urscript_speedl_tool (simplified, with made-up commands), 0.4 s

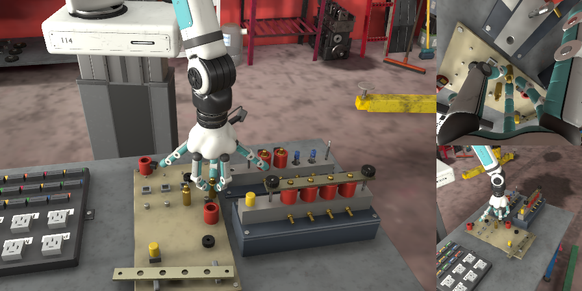R -9 562 662, 0 100 0, -6 0 -100, 24, tips 0 -20 147, 113 -36 129, 12 16 146, -11 16 147, -111 -36 131. Camera 1477, 0 58 82, 100 -1 0

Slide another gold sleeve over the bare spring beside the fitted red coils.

speedl(in_tool([0.000, 0.000, 0.019, 0.00, 0.00, 0.00]), a=5)
rq_move(235)
set_thumb([0.000, 0.016, 0.000])
set_index([0.000, 0.000, 0.000])
set_middle([-0.009, -0.010, 0.000])
set_ring([0.009, -0.015, 0.000])
set_little([0.000, 0.000, 0.000])
